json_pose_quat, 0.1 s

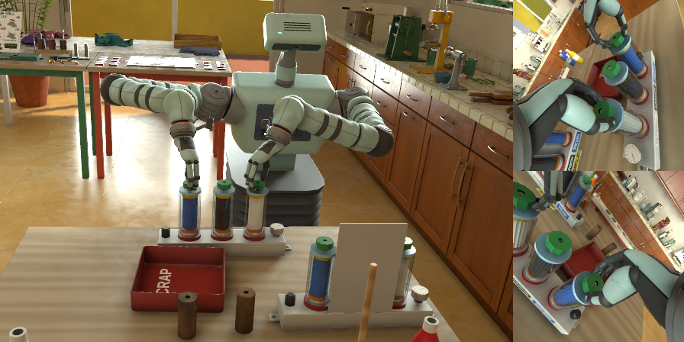R 516 -306 990, 0 0 -100, 99 14 0, 28, tips 10 20 104, 20 60 105, 5 61 105. L 516 -135 989, 0 1 -100, -69 73 0, 28, tips 18 -20 104, 20 -61 105, 5 -61 105. Base. Camera 1754 -337 1518, -92 14 -37, 13 99 7
{"right": {"position": [0.516, -0.306, 0.990], "rotation": [0.000, -0.656, -0.755, 0.000], "gripper": 0.028, "thumb": [0.010, 0.020, 0.104], "index": [0.020, 0.060, 0.105], "middle": [0.005, 0.061, 0.105]}, "left": {"position": [0.516, -0.135, 0.989], "rotation": [0.003, -0.370, 0.929, 0.002], "gripper": 0.028, "thumb": [0.018, -0.020, 0.104], "index": [0.020, -0.061, 0.105], "middle": [0.005, -0.061, 0.105]}, "base": [0.000, 0.000, 0.000]}

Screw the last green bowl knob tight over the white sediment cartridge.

{"right": {"position": [0.516, -0.307, 0.989], "rotation": [0.001, -0.746, -0.666, 0.000], "gripper": 0.012, "thumb": [0.014, 0.034, 0.100], "index": [0.019, 0.054, 0.103], "middle": [0.005, 0.055, 0.103]}, "left": {"position": [0.516, -0.136, 0.989], "rotation": [-0.002, -0.173, 0.985, 0.003], "gripper": 0.012, "thumb": [0.013, -0.036, 0.099], "index": [0.019, -0.052, 0.103], "middle": [0.005, -0.053, 0.102]}}
